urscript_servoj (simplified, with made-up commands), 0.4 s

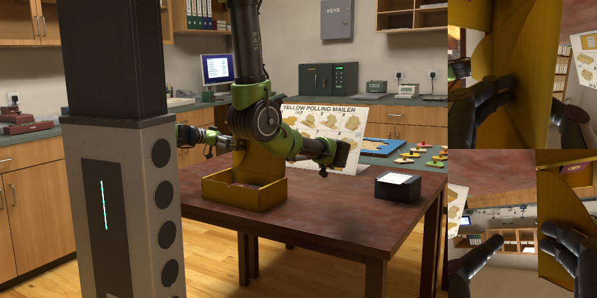R joints 19 -2 75 93 -49 157, 539 -150 166, 32 93 -21, -95 33 0, 44, tips 0 -32 145, 12 31 147, -12 28 146. L joints 6 -3 78 94 -38 160, 552 69 179, 29 -93 -21, 95 30 0, 9, tips 0 8 145, 12 -17 145, -12 -19 145. Torso joints 764. Base. Camera -783 -707 501, 82 53 -21, 53 -85 -4
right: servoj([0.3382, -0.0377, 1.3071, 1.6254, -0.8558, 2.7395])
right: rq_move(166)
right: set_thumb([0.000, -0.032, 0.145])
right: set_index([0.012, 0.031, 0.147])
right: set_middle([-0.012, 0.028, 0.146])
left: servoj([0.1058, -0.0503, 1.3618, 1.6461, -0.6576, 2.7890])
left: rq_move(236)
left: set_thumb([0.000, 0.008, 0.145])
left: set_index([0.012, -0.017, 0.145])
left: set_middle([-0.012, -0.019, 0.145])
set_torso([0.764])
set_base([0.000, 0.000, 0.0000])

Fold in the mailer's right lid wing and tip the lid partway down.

right: servoj([0.2012, -0.0438, 1.3539, 1.6083, -0.7894, 2.7924])
right: rq_move(160)
right: set_index([0.012, 0.031, 0.146])
right: set_middle([-0.012, 0.034, 0.147])
left: servoj([0.1009, -0.0532, 1.3636, 1.6548, -0.6428, 2.7819])
left: rq_move(255)
left: set_thumb([0.000, -0.008, 0.137])
left: set_index([0.012, -0.003, 0.140])
left: set_middle([-0.012, -0.006, 0.142])
